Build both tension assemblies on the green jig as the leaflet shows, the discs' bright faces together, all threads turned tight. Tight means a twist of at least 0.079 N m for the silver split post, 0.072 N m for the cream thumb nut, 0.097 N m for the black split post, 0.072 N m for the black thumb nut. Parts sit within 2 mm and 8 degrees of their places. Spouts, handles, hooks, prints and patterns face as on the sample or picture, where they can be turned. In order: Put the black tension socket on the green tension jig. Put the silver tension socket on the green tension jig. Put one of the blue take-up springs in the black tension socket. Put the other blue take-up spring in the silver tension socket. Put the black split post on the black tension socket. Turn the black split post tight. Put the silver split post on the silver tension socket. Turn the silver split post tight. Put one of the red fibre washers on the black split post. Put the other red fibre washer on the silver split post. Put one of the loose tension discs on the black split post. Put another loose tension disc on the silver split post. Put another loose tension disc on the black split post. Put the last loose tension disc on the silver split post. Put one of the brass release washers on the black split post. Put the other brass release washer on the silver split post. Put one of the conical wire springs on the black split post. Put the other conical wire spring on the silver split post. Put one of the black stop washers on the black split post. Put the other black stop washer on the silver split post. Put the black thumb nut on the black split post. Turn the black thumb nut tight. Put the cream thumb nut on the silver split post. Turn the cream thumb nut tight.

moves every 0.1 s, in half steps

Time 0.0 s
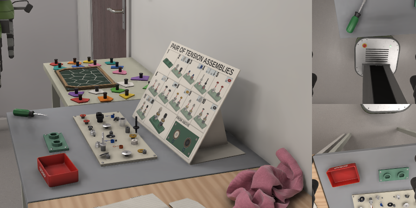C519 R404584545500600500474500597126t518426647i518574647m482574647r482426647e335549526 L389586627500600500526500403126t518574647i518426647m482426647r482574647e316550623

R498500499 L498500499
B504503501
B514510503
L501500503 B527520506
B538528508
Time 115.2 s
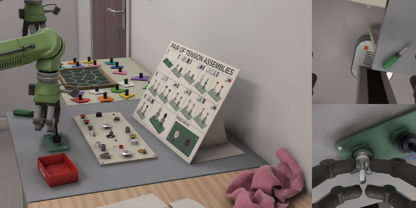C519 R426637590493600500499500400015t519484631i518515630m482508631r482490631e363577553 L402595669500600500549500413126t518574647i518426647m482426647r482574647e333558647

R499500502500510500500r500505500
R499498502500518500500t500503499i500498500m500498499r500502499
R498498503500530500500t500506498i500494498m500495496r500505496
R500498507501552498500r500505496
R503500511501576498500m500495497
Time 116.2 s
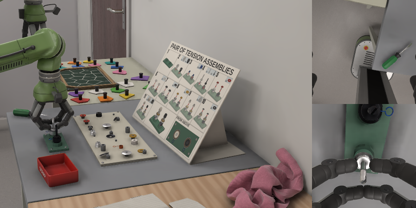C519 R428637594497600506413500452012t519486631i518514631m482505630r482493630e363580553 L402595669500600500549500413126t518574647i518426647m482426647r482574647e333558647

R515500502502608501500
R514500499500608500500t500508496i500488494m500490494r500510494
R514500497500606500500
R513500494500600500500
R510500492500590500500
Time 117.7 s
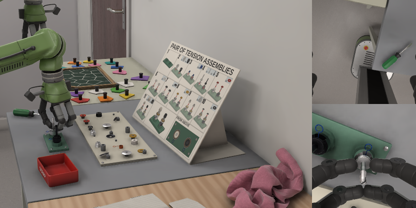C519 R434637593505600505429500570013t519485631i518515631m482506630r482492630e363583553 L402595669500600500549500413126t518574647i518426647m482426647r482574647e333558647

R489500507500422500500t500497500i500503500m500502499r500498499
R487500506500404500500t500495500i500506500m500507500r500493500
R483498504500396500500t500498500i500503500m500510501r500492501
R481498500500392500500t499500500i500501500m500509501
R482498498500390500500t500502500i500498500
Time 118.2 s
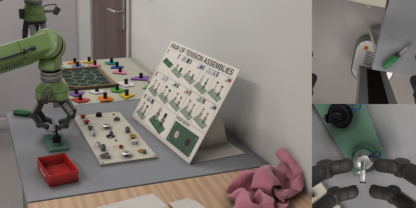C519 R430637595500600507400500494022t519481631i518519631m482515631r482484630e363581553 L402595669499600500549500413126t518574647i518426647m482426647r482574647e333558647

R483500494500390500500
R485500491500390500500i500499500r500499500
R487498487500392500500
R489498487500392500500
R492500486500398500500
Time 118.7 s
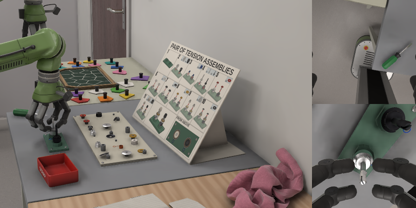C519 R427637592494600503450500413019t519482631i518517631m482517631r482483631e363578553 L402595669499600500549500413126t518574647i518426647m482426647r482574647e333558647

R494500487500408500500
R495498490501432498500
R497498493501458498500
R498500496500480500500
hold
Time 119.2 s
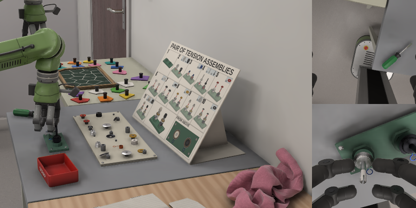C519 R426637590493600500501500400019t519482631i518517631m482517631r482483631e362577553 L402595669500600500549500413126t518574647i518426647m482426647r482574647e333558647

hold
R500498500
Rt500503500i500497500m500497500r500503500
Rt500505500i500495500m500495500r500505500
Rt500505500i500495500m500495500r500505500
R500500500500502500500t500499500i500495500m500495500r500505500
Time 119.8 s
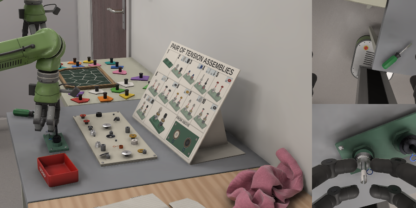C519 R426637590493600500501500400013t519485631i518515631m482513631r482486631e363577553 L402595669500600500549500413126t518574647i518426647m482426647r482574647e333558647

R498500499500504500500i500499499m500495500r500505500
R498500499500504500500m500495500r500505500
R500500500500504500500m500495500r500505500
R499500502500506500500m500495500r500505500
R499500502500510500500t500504499i500496499m500497498r500503498
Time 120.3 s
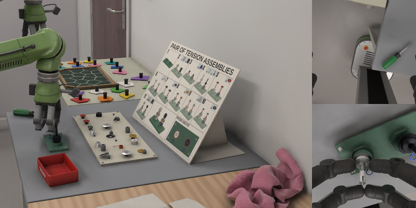C519 R426637590493600500497500400014t519484631i518514630m482507631r482493631e363577553 L402595669499600500549500413126t518574647i518426647m482426647r482574647e333558647

R498498503500518500500t500505498i500493498m500496497r500504497
R498498503500530500500
R500500507500552500500t500505497i500492496m500495497r500505497
R503500511500574500500i500491496
R504500512500592500500t500506497i500490495m500494496r500506496
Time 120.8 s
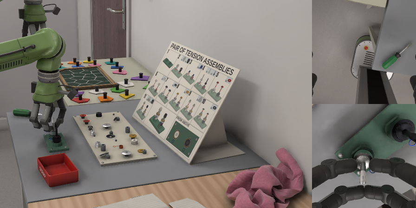C519 R426637592494600503460500408012t519485631i518514631m482506630r482494630e363578553 L402595668500600500549500413126t518574647i518426647m482426647r482574647e333558647

R509500512500604500500
R510500511500608500500t500507496i500489494m500493496r500507496
R513500510501608498500i500488494m500492496r500508496
R515500507501606498500t500508496i500487493m500491495r500509495
R515500502500608500500
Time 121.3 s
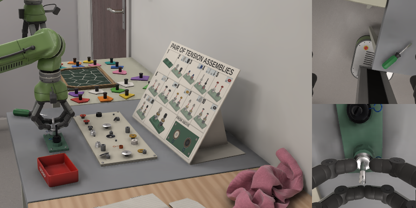C519 R430637594499600507402501479012t519485631i518514631m482506630r482494630e363581553 L402595668500600500549500413126t518574647i518426647m482426647r482574647e333558647

R514500499500608500500
R515500498500606500500
R513500494500600500500
R511500493502590501500
R509500494501566498500
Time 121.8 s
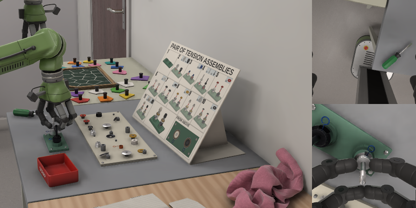C519 R433637594504600505424500564012t519486631i518514631m482506630r482494630e364583553 L402595669500600500549500413126t518574647i518426647m482426647r482574647e333558647

R505500496500540500500
R502500497500520500500
hold
hold
R498502499500496500500t500506497i500490495m500493496r500507496
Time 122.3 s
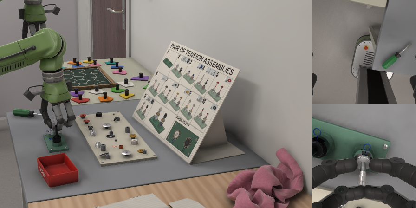C519 R434637593506600504438500578012t519486631i518514631m482506630r482494630e364583553 L402595669500600500549500413126t518574647i518426647m482426647r482574647e333558647

R497502501500494500500t500502499i500496499m500498499r500502499
R497500501500484500500t500499500i500501500m500501500r500499500
R496502502500470500500t500498500
R492502505500446500500t500497500i500503500m500502500r500498500
R489500507500422500500t500497500i500503500m500502500r500498500
